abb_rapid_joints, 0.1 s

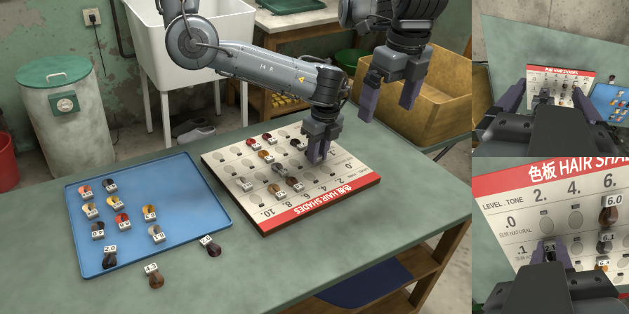R joints 19 4 -75 74 -53 -66 121, 219 63 843, 1 0 -100, 7 -100 0, 23. L joints 4 0 -30 111 5 -115 26, 389 62 1082, 0 0 -100, 0 -100 0, 94. Torso joints 658. Base. Camera 821 -481 1461, -70 35 -62, 45 89 1
T_ROB_R: MoveAbsJ [18.7,4.4,-75.5,74.5,-53.0,-66.2,120.9], vmax, fine, tool0;
T_ROB_R: g_MoveTo 23.1;
T_ROB_L: MoveAbsJ [4.3,-0.1,-29.9,111.4,4.8,-115.3,25.5], vmax, fine, tool0;
T_ROB_L: g_MoveTo 94.0;
Set_torso [658.3];
Set_base [0.0,0.0,0.0];

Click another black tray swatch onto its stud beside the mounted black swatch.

T_ROB_R: MoveAbsJ [19.0,5.1,-77.4,73.6,-50.2,-64.4,119.7], vmax, fine, tool0;
T_ROB_R: g_MoveTo 0.1;
T_ROB_L: MoveAbsJ [4.3,-0.2,-30.0,111.4,4.8,-115.2,25.6], vmax, fine, tool0;
Set_base [-0.1,0.1,0.0];
